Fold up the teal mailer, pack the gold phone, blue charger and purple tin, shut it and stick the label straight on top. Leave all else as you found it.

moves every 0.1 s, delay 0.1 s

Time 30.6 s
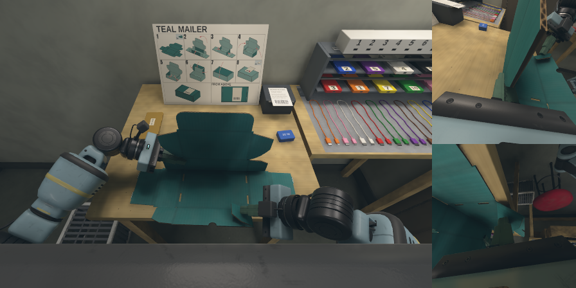C552 R520623291437573527495530405000e615605234 L478619328592539498498499400003e396604259 E500552

R534492528526469494500e537455511
R531497529525472495500
R528502529524474495500
R526506529523474494500
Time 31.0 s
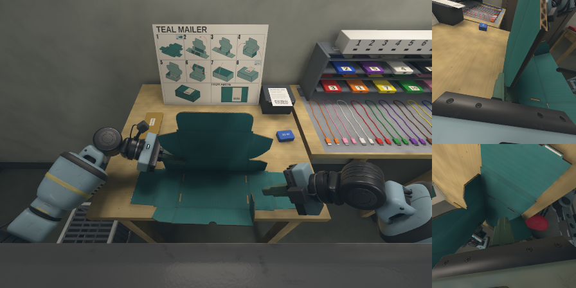C552 R535619303432569525538563432000e631587239 L478619328592540498498499400003e396603259 E500552

R523507531524473494500
R520506533524473494500
R515506535521476495500
R506507540515483496500
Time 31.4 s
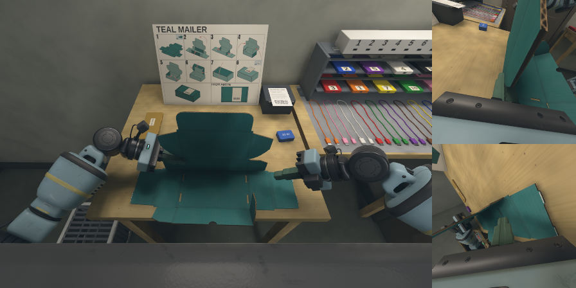C551 R545621316428566521562575477000e631584243 L478619328592540498498499400003e396603259 E500552

R494507539508491498500
R480506525503496499500
R474505509501499499500
R480502495
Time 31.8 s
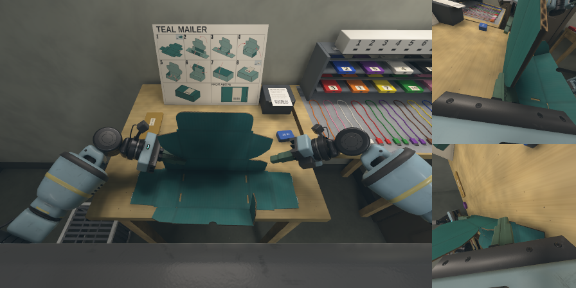C552 R544624331427566518567575500000e622589255 L478619328592539498498499400003e396603259 E500552

R487500484500503500500
R488500472500507500500
R482500468500512500500
R470500475500518500500
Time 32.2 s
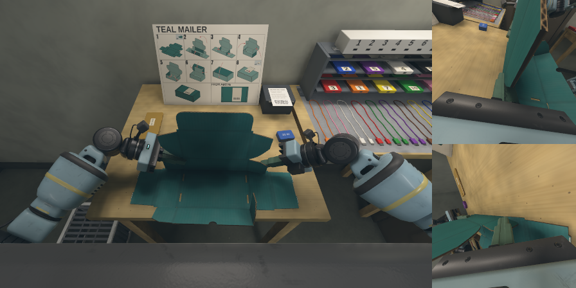C552 R536624325428566522567574497000e623591252 L478619328592540498498499400003e396603259 E500552

R462500489500521500500
R460500507500519501500
R466500519500515501500
R479500515500509500500
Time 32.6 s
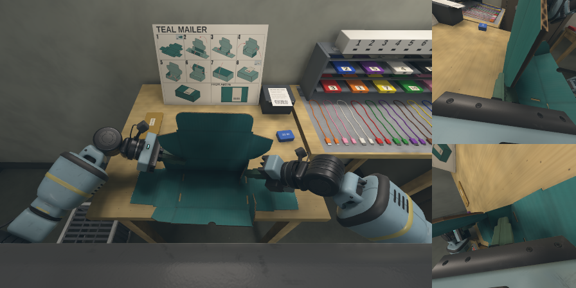C551 R522624320437566541564574478000e615600249 L478619328592539498498499400003e396603260 E500552

hold
hold
hold
hold
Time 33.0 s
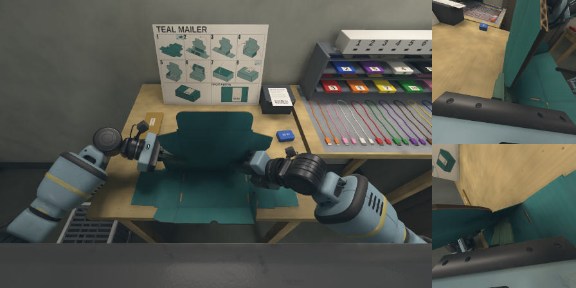C551 R517624323440566546562574473000e608605251 L478619328592540498498499400003e396603259 E500552

hold
R501502502
hold
hold
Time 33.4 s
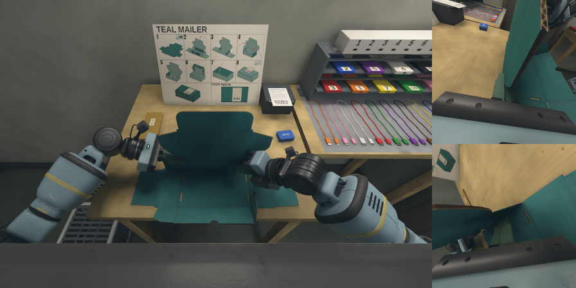C551 R517624323440566546562574474000e608605251 L478619328592540498498499400003e396603259 E500552

R503500500501500498500
R517496495505498487500
R531491488510497475512
R533488485514496469500
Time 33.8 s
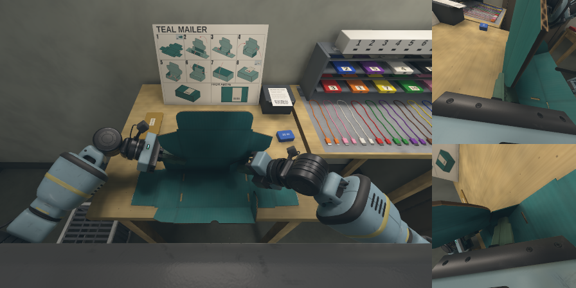C552 R520624322445569547568570477000e610603251 L478619328592540498499499400003e396603259 E500552

R525488483514496468525
R513487481513497469500 L499507499500500502500
R501488479512497471507
R493496480512497473500 L499507499500500501500
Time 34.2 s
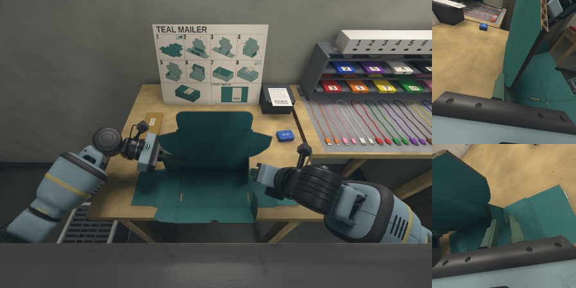C551 R531618315476576560593535492025e612600255 L478619328592540499499500400003e396603259 E500552

R489506482510497476500e471512514
R491522487507498484500e482510504
R495534494504499492500e494508493
R498530500501500497500e499505492
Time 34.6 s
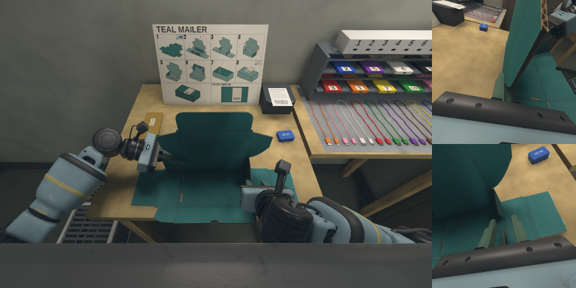C551 R528621307499571571600502499032e602604259 L478619328592539499499501400003e396604259 E500552

R499517507
R499509520497500500500
R500507535496500500497
R501507544501501499497
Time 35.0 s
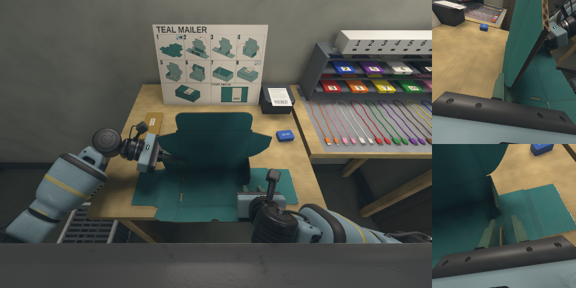C551 R527628310500571570600500500032e601605260 L478620329592539500499501400003e396604259 E500552

R502509542507501499487e498495510
R501513526 L502507499
R500514510504500500484
hold
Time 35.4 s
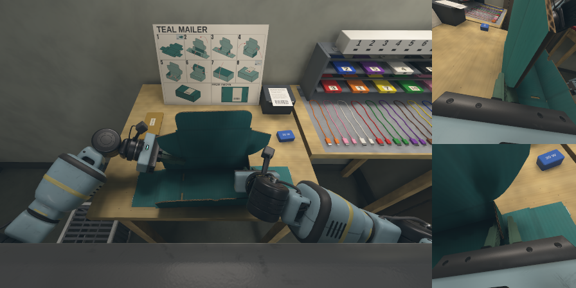C552 R527628325501570571600500499016e600602265 L478619328592539500500500400003e395604258 E500552

hold
hold
hold
hold
L498507499499501503513
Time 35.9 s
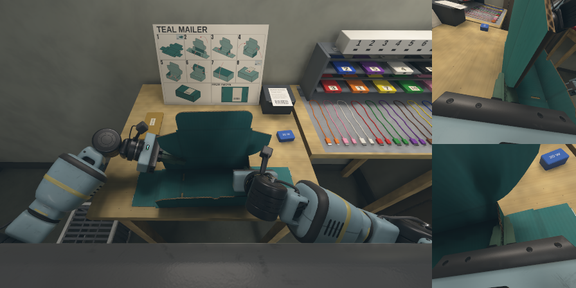C551 R526628325499570572600501500003e599603265 L478619329592539500500501400003e396604259 E500552

L483506499499501507500
L466500501499501511500
L451499502500500509500
L448503502500500505484
